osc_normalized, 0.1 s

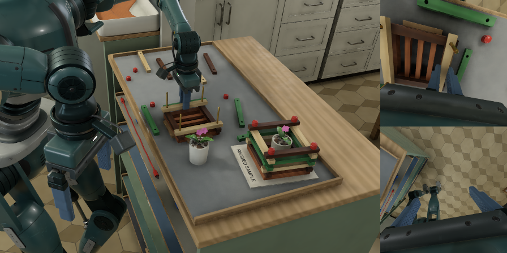R 367 -311 290, 0 0 -100, 0 -100 0, 110. L 335 301 57, 0 0 -100, -64 77 0, 15. Base. Camera 651 -709 781, -22 76 -61, 95 31 5

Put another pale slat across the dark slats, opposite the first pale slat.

[0.000, 0.000, 0.000, 0.000, 0.000, 0.000, -1.00, 0.003, 0.000, -0.009, 0.000, 0.000, 0.000, 1.00, 0.000, 0.000, 0.000]
